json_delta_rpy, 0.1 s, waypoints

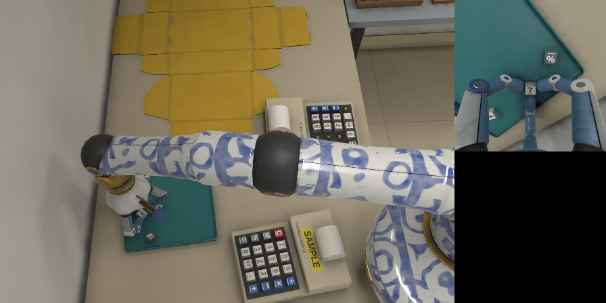R 668 -131 9, -8 6 -100, 94 34 -5, 25, tips 0 -21 132, 18 10 133, -18 10 133. Base. Camera 454 247 974, 2 -48 -88, -100 4 -4

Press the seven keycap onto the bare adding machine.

{"arm": {"position": {"x": 0.1, "y": 0.0, "z": 0.2}, "rotation": {"roll": 0.0, "pitch": -0.1, "yaw": 0.0}, "grip": 0.13, "thumb": {"thumb_x": 0.0, "thumb_y": 6.0, "thumb_z": 0.0}, "index": {"index_x": -4.0, "index_y": -2.0, "index_z": 0.0}, "middle": {"middle_x": 5.0, "middle_y": -3.0, "middle_z": 0.0}}, "base": {"forward": -0.1, "left": 0.2, "turn_left": 0.0}}
